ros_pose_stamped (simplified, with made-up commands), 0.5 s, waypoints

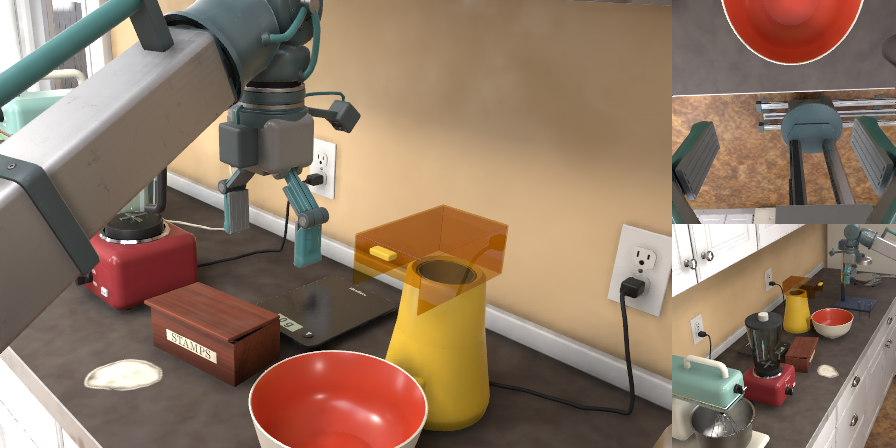R 713 165 308, 1 0 -100, 0 -100 0, 96. Camera 340 -292 555, 67 66 -35, 71 -70 4
pose: {position: {x: 0.7132, y: 0.1648, z: 0.3076}, orientation: {x: -1.000, y: 0.000, z: -0.005, w: 0.001}}
gripper: {position: 0.0960}

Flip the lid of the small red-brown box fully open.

pose: {position: {x: 0.7038, y: 0.2218, z: 0.2848}, orientation: {x: -0.983, y: -0.141, z: -0.093, w: -0.074}}
